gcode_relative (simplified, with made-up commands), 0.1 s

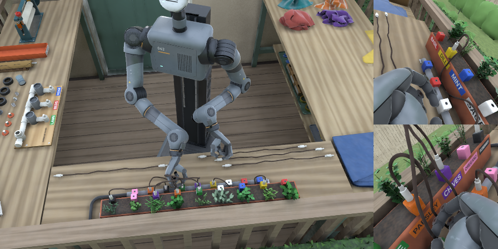R 599 189 63, 41 72 -56, 76 -61 -22, 0, tips 17 36 107, 24 53 110, 6 44 67, -13 41 60. L 442 320 114, 84 3 -55, 22 -93 29, 6, tips 17 -30 107, 25 -63 109, 6 -44 75, -13 -40 66. Base. Camera 1218 467 1412, -56 -22 -80, -33 94 -3

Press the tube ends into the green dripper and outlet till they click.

T1 G91 G1 X-0.8 Y-1.1 Z0.1 A0.0 B0.0 C0.0 S5.2
T1 M100 (thumb) 0.1 -3.0 0.0
T1 M100 (index) 0.0 4.3 0.1
T1 M100 (middle) 0.0 -0.1 1.6
T1 M100 (ring) 0.0 0.0 1.4
T2 G91 G1 X1.0 Y-5.2 Z-0.8 A1.8 B2.3 C-1.4 S1.9
T2 M100 (thumb) 1.0 -3.0 -1.2
T2 M100 (index) -0.1 2.5 -1.2
T2 M100 (middle) 0.0 0.0 -2.2
